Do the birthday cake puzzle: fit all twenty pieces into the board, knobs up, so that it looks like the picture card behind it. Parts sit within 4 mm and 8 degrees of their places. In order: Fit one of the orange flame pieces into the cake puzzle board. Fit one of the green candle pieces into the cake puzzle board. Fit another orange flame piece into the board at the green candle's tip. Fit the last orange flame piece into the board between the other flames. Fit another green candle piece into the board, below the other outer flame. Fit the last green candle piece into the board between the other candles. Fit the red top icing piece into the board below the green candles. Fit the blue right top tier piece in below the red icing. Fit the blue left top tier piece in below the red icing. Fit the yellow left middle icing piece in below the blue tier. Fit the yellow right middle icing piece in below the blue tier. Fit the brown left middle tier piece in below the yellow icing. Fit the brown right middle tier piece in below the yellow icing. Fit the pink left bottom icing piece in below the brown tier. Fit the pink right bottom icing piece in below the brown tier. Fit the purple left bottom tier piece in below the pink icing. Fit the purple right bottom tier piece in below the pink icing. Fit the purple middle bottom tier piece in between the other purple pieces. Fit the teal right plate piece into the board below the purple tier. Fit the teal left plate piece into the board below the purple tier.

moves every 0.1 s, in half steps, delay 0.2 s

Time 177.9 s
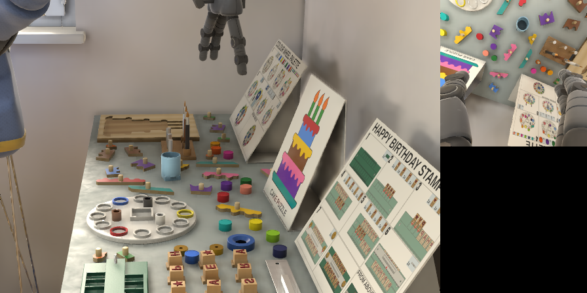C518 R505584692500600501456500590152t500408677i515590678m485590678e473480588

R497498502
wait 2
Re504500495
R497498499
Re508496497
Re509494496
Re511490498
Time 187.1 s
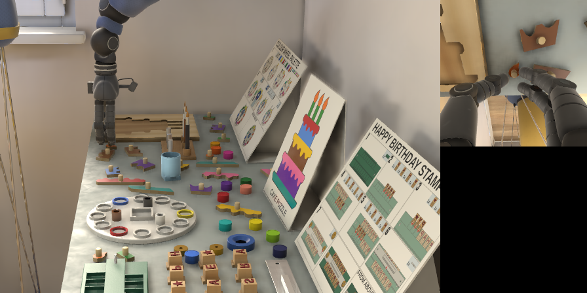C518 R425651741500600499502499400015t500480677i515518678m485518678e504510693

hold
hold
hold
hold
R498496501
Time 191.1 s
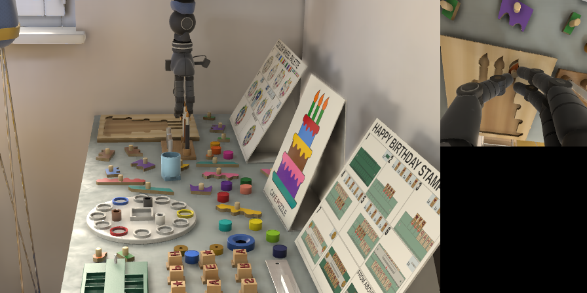C518 R474641782500600500523500403002t500488677i515514679m485510678e504494698

R497510502495500496500
R495520503490502492500
R493522504
R495518503
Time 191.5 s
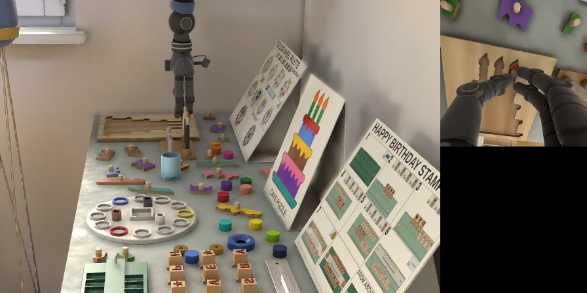C518 R474642783500600499523499403002t500488677i515514679m485510678e503494699

R499516498
R499514498
R498510501
R498508501
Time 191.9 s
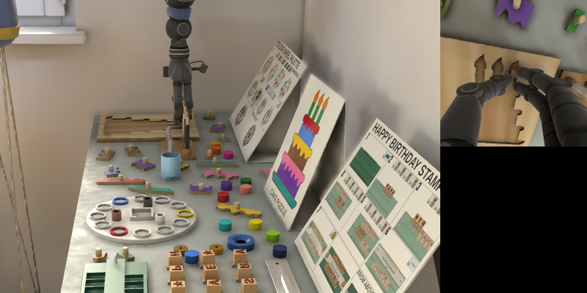C518 R474646783503600495522495403002t500488677i515514679m485510678e501497704

hold
hold
hold
Rt500502499i500497499
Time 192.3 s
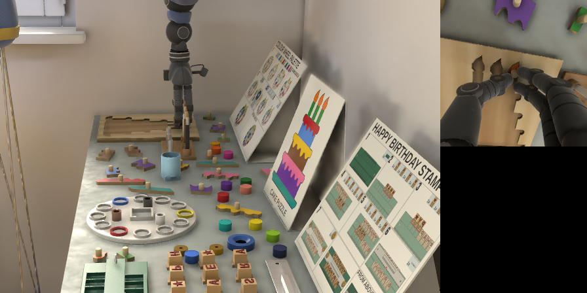C518 R474649783503600496522495403002t500488677i515514679m485510678e501499704

Rt500501500i500499500
Rt500499500i500501500m500501500
Rt500498500i500502500m500503500
Rt500496500i500503500m500504500
Rt500495500i500504500m500505500
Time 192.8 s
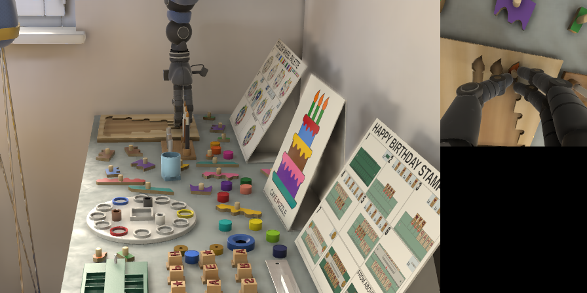C518 R474649783503600496522495403004t500487677i515516679m485511678e501499704

Rt500494499i500503499m500506500
Ri500501499
hold
hold
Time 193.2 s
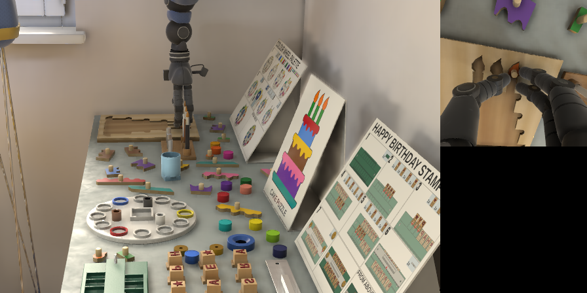C518 R474649783503600496522495403014t500481677i515519679m485517678e501499704

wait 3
R497488502
R498474504
R505460516500496500500
R513456534501492502500
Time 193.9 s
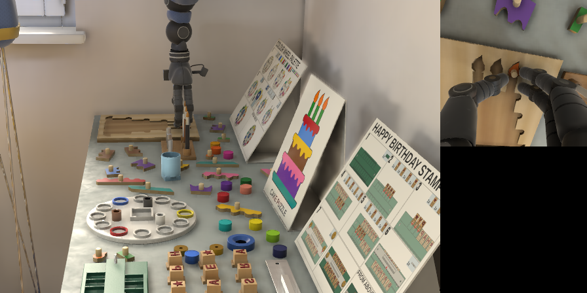C518 R474648783503600496522495403016t500480676i515519678m485518678e501499704

R528464571504484502500
R543476601505478504500e475488557
R547494615503474505500
R548504612504474502500
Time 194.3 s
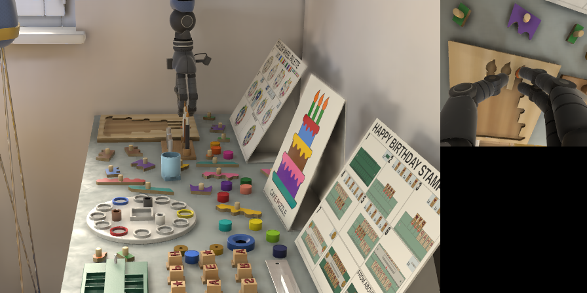C518 R479640793502600498530497405016t500480676i515519678m485518678e499493710

R536516591503480501500
R528516563502486499500
R513512530502492499500
hold
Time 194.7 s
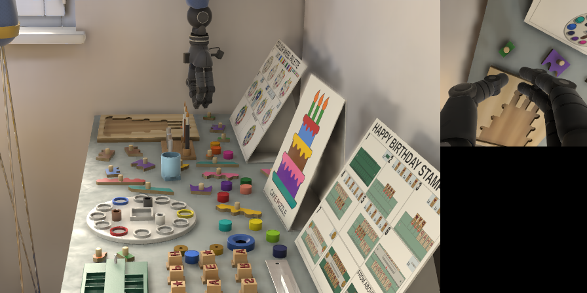C518 R488642814499600499545499411016t500480676i515519678m485518678e490496724

R497498499
hold
R499500503
R511508509
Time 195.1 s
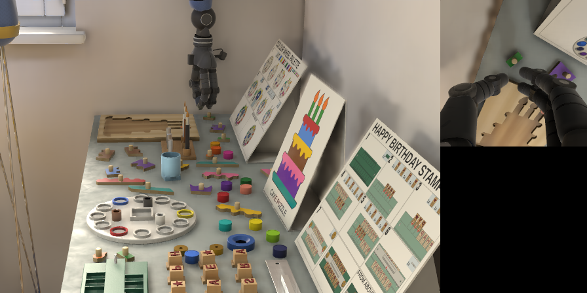C518 R489643816500600499547500412016t500480676i515519678m485518678e490496725

R522516514
R519524511
R509528506
R501526502501500497500
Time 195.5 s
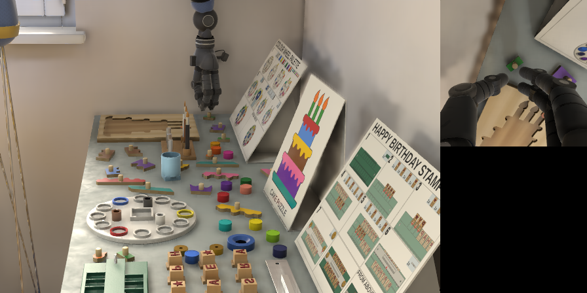C518 R492645818500600499547500412016t500480676i515519678m485518678e488500727

R497520499
R497510499
hold
hold
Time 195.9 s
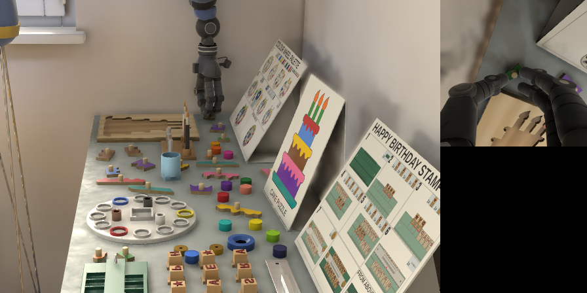C518 R493651819500600499547499412016t500480676i515519678m485518678e487503728

Rt500504500i500496500m500497500
Ri500495500m500496500
Rt500504500i500495500m500496500
Rt500504500i500495500m500496500
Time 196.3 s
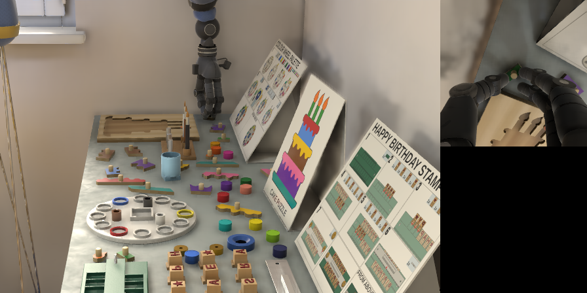C518 R493651819501600500547499412011t500482676i515516678m485516678e487503728

Rt500501500i500495500m500496500
Rt500499500i500499500m500496500
Rm500496500
Rm500496500
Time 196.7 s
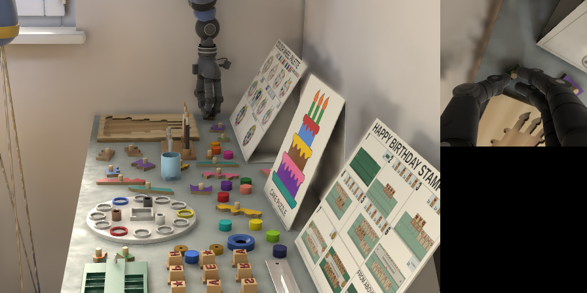C518 R493651819501600500547499412007t500483677i515513679m485512678e487503728

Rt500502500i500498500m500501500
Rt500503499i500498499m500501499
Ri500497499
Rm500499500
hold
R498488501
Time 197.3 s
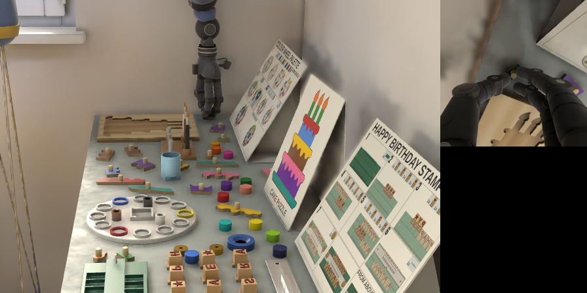C518 R493651819501600500547499412006t500483677i515513678m485510677e487503728

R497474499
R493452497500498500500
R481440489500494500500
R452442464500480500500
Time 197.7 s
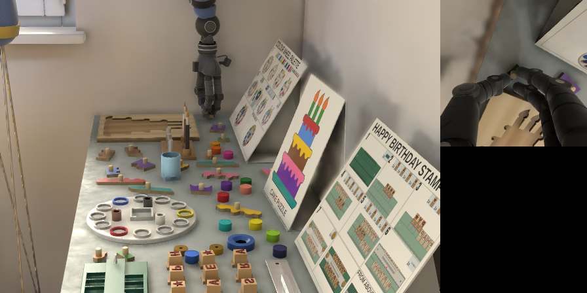C518 R493646818501600500548499412004t500484676i515512678m485509678e489499727

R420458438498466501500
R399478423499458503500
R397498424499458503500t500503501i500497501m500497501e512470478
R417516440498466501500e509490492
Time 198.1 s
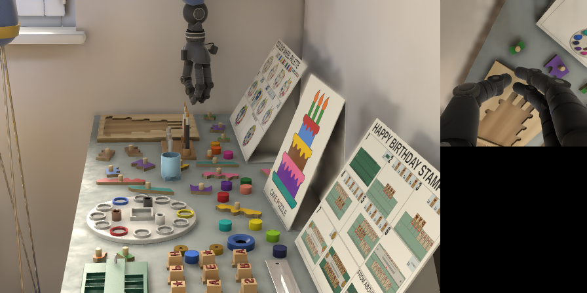C518 R481637810501600500562499421002t500485676i515511677m485509678e492490722

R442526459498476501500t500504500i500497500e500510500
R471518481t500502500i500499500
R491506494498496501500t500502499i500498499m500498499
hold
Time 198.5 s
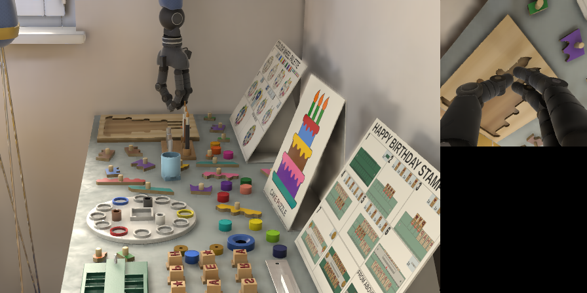C518 R466641798501600500577500437000t500489676i515508678m485507679e494487718

hold
Ri500499500
Rt500499500i500501500m500502500
Rt500494500i500507500m500507500
Rt500491501i500511501m500512501
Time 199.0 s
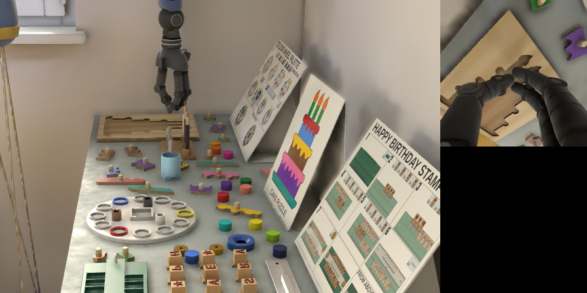C518 R466641798501600500578499437000t500490676i515506678m485506678e494487718

Rt500492501i500510501m500511501
Rm500507500
Ri500503500
hold
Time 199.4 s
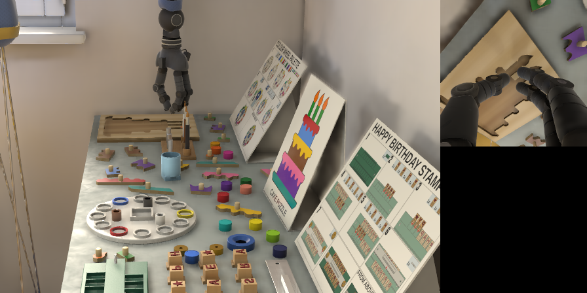C518 R466641798500600500578499437014t500481677i515517678m485517678e494487718

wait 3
R497488499
R498478501
R512476511500508500500
R528482524500518500500
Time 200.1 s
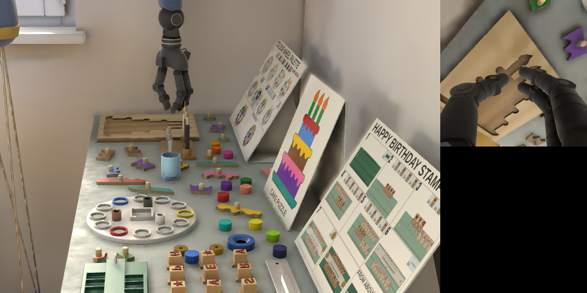C518 R466639798501600500578499437015t500480677i515518678m485518678e494485718

R547496538500528500500
R560506551500536500500
R571514556500542500500
R570514555502542499500
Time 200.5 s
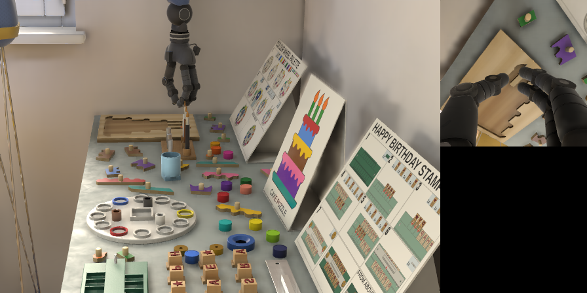C518 R474638803500600500568500426015t500480677i515518678m485518678e494486718

R556516545502534499500
R538516532501524497500
R519510518501512497500
R507502507
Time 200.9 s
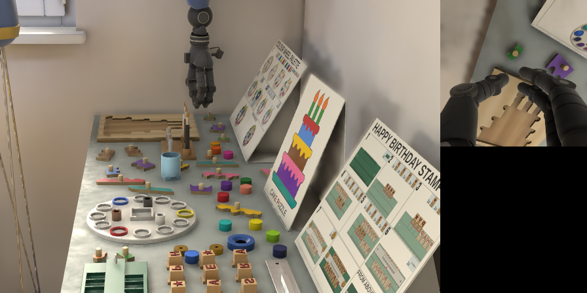C518 R488642814499600500544500410015t500480677i515518678m485518678e491496723

hold
hold
R511508505
R524518511499502498500
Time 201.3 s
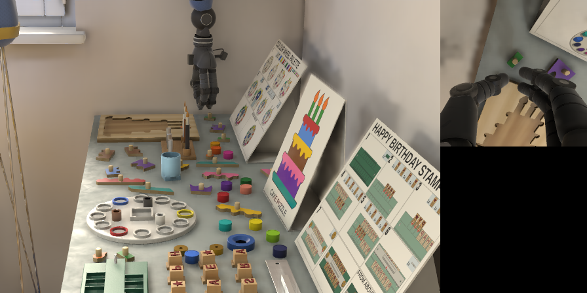C518 R489642815500600500543500410015t500480677i515518678m485518678e491497723

R519528511
R507528507500500500500
R501524502
R499520498
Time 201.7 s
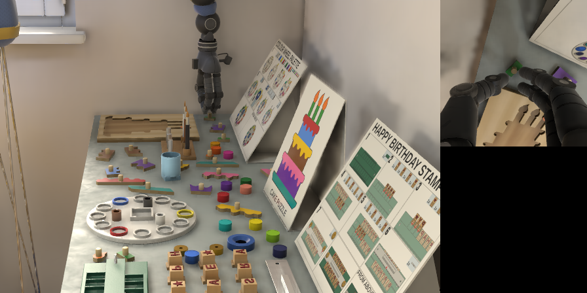C518 R493648817500600499542500409015t500480677i515518678m485518678e489501726

hold
R498502501
hold
hold
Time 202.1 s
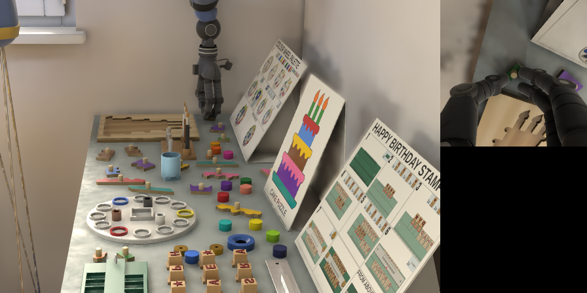C518 R493651817500600500542500409015t500480677i515518678m485518678e489504726

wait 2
R497498499
Ri500501500
Rt500505500i500496500m500496500
Rm500495500
Rt500506500i500495500m500495500
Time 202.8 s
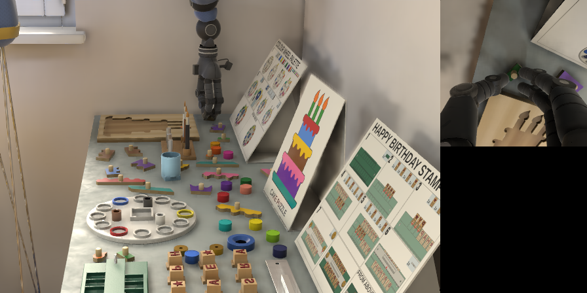C518 R493651817500600500542500409015t500481677i515518678m485518678e489504726

Rt500503500i500495500m500495500
Rt500500499i500499500m500495500
Rt500500499i500501500m500495500
Rt500502499i500499500m500498500
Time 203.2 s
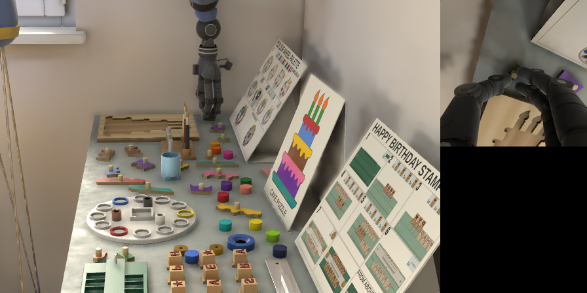C518 R493651817500600500542500409006t500485677i515514678m485513678e489503726

Rt500504499i500498499m500500499
hold
R498488501
R497474499
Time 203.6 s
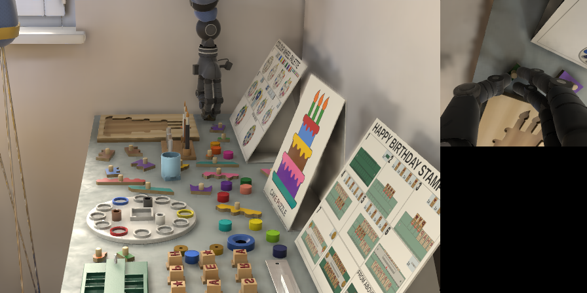C518 R493651817500600500542500409004t500485677i515514678m485509678e489504726

R493452497500498500500
R481440489500494500500
R449442469500484500500
R416458445500474500500
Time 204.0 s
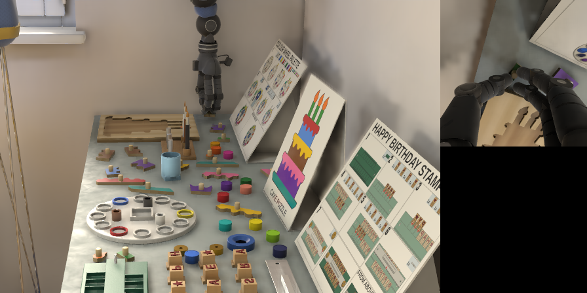C518 R493644816500600500543500410003t500487676i515514678m485510677e491497723

R398480429498466501500e517458472
R396500430498464501500
R416516445498472501500
R440524463498480501500
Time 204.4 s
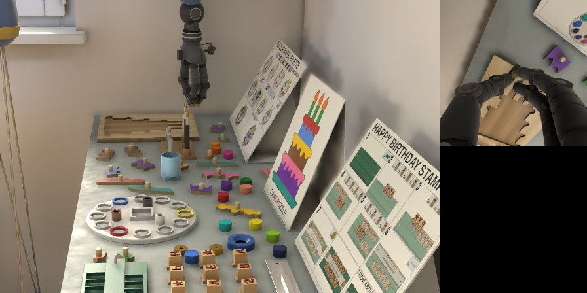C518 R476637805501600501560500420003t500487676i515514678m485510677e495488717

R469518482
hold
R497500499499500503500
R497498499
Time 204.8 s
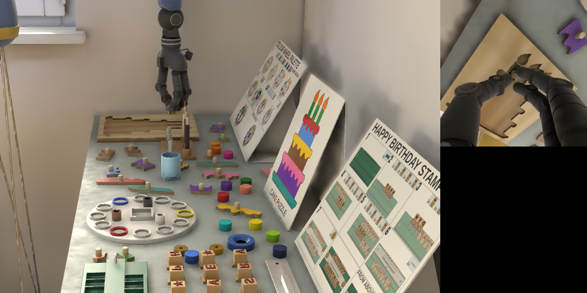C518 R466641798501600500569500427003t500487676i515514678m485510677e495489717

hold
R497498499499502498500
R496508501497506495500
R491518501493510490500
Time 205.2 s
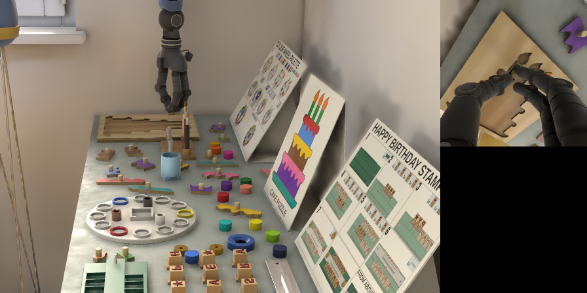C518 R466641798500600500569500428003t500487676i515514678m485510677e495489716

R491522501
R496518501
R497516499e507544488
R497514499e509550482
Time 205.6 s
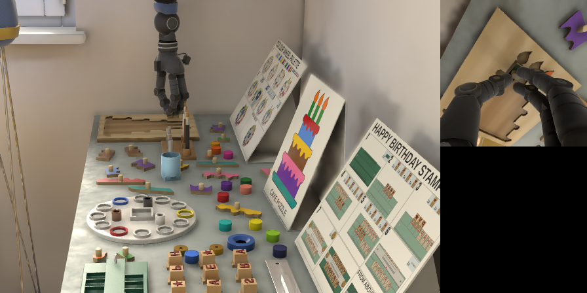C518 R465645798504600497565495424003t500487676i515514678m485510677e493492721

R499512498
R501506502
hold
R496500501
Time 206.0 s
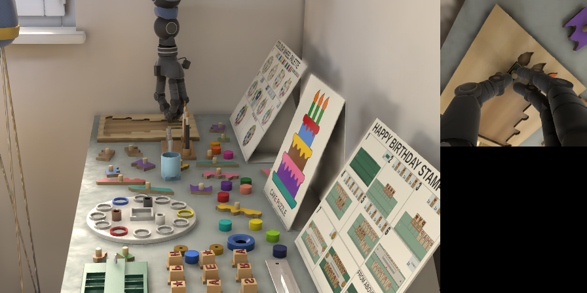C518 R465648798504600497565495424003t500487676i515514678m485510677e494499719

hold
hold
Rt500501500
Rt500501500i500499500
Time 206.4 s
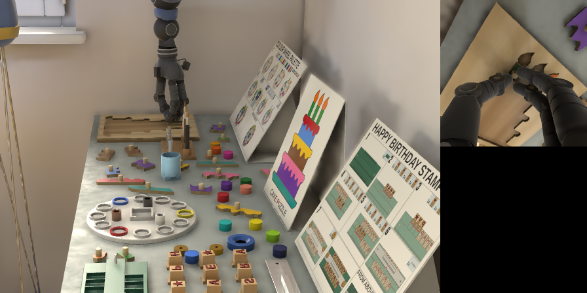C518 R465649798504600497565495424003t500487676i515515678m485510677e494499719

Rt500499500i500501500m500501500
Rt500498500i500502500m500503500
Rt500496500i500504500m500504500
Rt500495500i500504500m500505500
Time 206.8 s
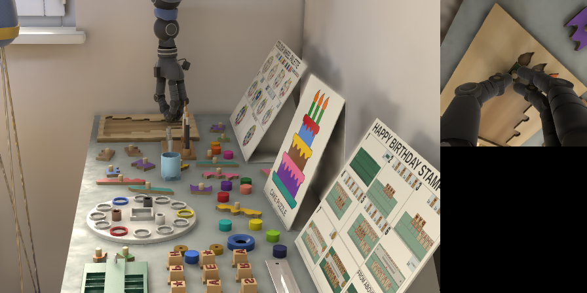C518 R465649798504600497565495424004t500486676i515516678m485511677e494499719

R498498501t500495500m500505500
Ri500501500m500504501
Ri500499500m500503501
Ri500499500
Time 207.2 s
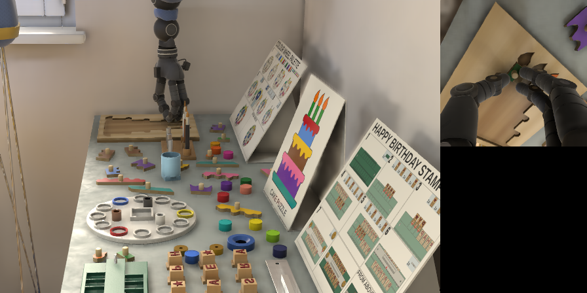C518 R465649798504600497565495424014t500481676i515519678m485516677e494499719

R498496501
R498486501m500501500
R498476497500502500500
R493464483500508500500
R489458462501514502500
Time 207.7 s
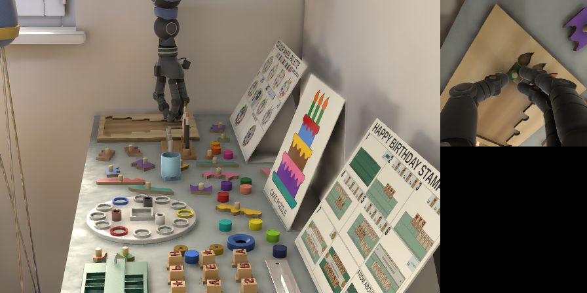C518 R465646798504600497565495424015t500480676i515518678m485518678e494497718

R482460426502528503500
R476468391503542505500
R474472371503550505500
R475472368502552503500
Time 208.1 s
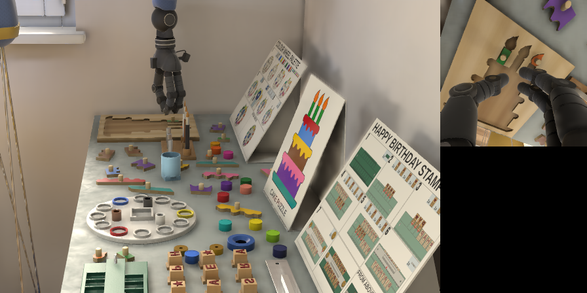C518 R463640787503600498553497415015t500480676i515518678m485518678e499494710

R477476371501550502500e538496384
R479480370499550503500e529498385
R482486371498552501500e526502384
R485492368498552501500e520508379
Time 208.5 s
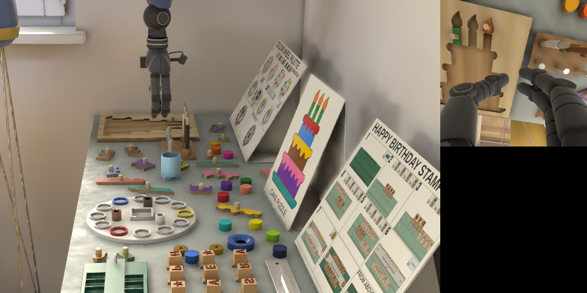C518 R458634756500600501515501401015t500480676i515518678m485518678e510493679

R488496366498552501500e514510373
R489496368498552501500e507508373
R493498366497554499500e504510365
R495498366497552499500e495510359
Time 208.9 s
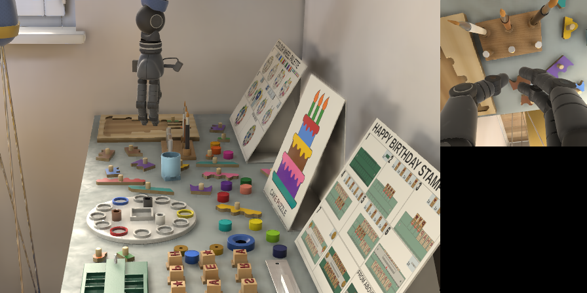C518 R456633728500600501477501403015t500480676i515518678m485518678e513494653

R499494369498552501500e484502350
R499496369498552501500e477498345
R501496375497550499500e472500346
R503496378497548499500e460502342
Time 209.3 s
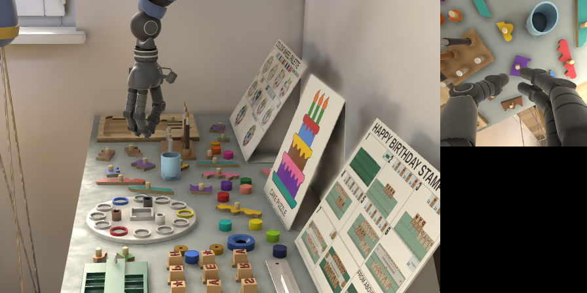C518 R456633700500600501442501419015t500480676i515518678m485518678e511495622

R508496385497546499500e451496343
R508500389498544501500e439496346
R510500392500544500500e428496348
R511502394499542498500e418504348
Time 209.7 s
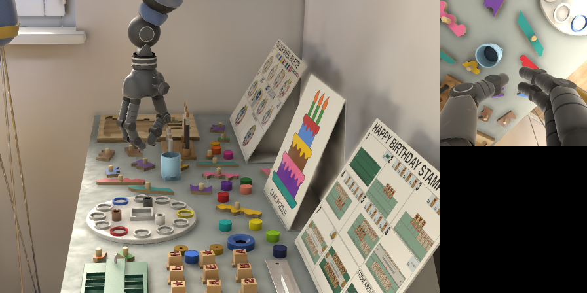C518 R458632678500600500420500439015t500480676i515518678m485518678e504495598

R515496396499542498500e407498353
R516498398497542499500e406494368
R515506396497542499500e397502369
R518502397499542498500
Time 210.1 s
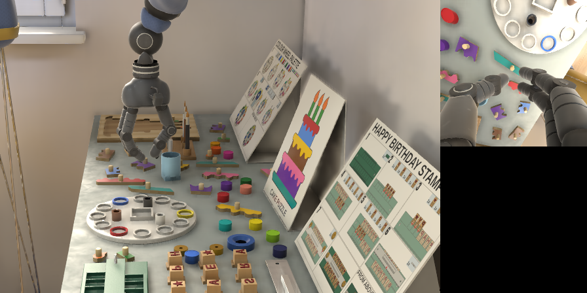C518 R461633656500600501406500467015t500480676i515518678m485518678e488494567

R520502396500542500500
R525500392500542500500
R528500390497544499500
R529500387497546499500
